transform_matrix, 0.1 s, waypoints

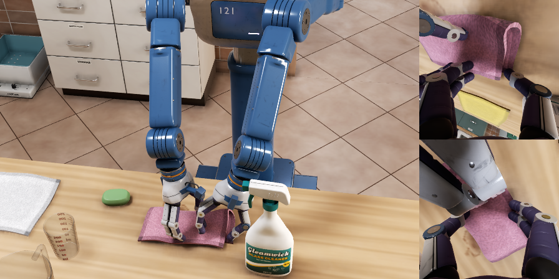R 682 -51 25, 15 20 -97, 91 -42 6, 69, tips 0 -43 146, 12 43 147, -12 43 147. L 696 22 30, 21 -33 -92, 1 94 -34, 53, tips 0 35 145, 12 -35 147, -12 -35 147. Camera 1586 227 1113, -73 -17 -66, -19 98 -5
right matrix: 0.397 0.905 0.151 0.682 0.885 -0.421 0.196 -0.051 0.241 0.055 -0.969 0.025; gripper: 0.069; thumb: 0.000 -0.043 0.146; index: 0.012 0.043 0.147; middle: -0.012 0.043 0.147
left matrix: -0.977 0.006 0.213 0.696 -0.066 0.942 -0.330 0.022 -0.202 -0.336 -0.920 0.030; gripper: 0.053; thumb: 0.000 0.035 0.145; index: 0.012 -0.035 0.147; middle: -0.012 -0.035 0.147

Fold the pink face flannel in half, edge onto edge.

right matrix: 0.396 0.906 0.150 0.682 0.886 -0.420 0.195 -0.051 0.240 0.055 -0.969 0.023; gripper: 0.071; thumb: 0.000 -0.045 0.145; middle: -0.012 0.043 0.146
left matrix: -0.977 -0.003 0.212 0.714 -0.073 0.943 -0.325 0.023 -0.199 -0.333 -0.921 0.027; gripper: 0.055; thumb: 0.000 0.036 0.146; index: 0.012 -0.036 0.147
